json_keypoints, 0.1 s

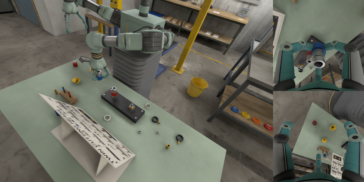R 345 -351 310, 0 0 -100, 0 100 0, 142, tips 0 -82 147, 71 41 147, -71 41 147. L 468 25 148, 0 -1 -100, -41 -91 1, 31, tips 0 24 132, 20 -12 132, -21 -12 132. Base. Camera 864 525 685, -62 -34 -71, -59 79 13
{"right": {"points": [345.0, -350.7, 429.8, 345.0, -432.0, 310.0, 345.2, -269.9, 309.7], "thumb": [0.0, -81.8, 146.7], "index": [70.7, 40.8, 146.7], "middle": [-70.7, 40.8, 146.7]}, "left": {"points": [468.7, 25.4, 268.1, 457.6, 1.3, 148.3, 478.7, 48.1, 147.9], "thumb": [0.0, 23.6, 132.0], "index": [20.1, -12.1, 132.1], "middle": [-20.7, -11.9, 131.6]}, "base": [0.0, 0.0, 0.000]}

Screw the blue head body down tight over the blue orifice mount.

{"right": {"points": [344.1, -351.9, 429.8, 344.2, -433.1, 309.9, 344.4, -271.0, 309.7]}, "left": {"points": [468.0, 24.4, 268.9, 459.9, 7.1, 149.1, 474.9, 40.3, 148.8], "thumb": [0.0, 9.4, 122.7], "index": [-0.3, 0.1, 115.9], "middle": [-0.5, -0.8, 117.6]}, "base": [3.1, 6.1, 0.044]}
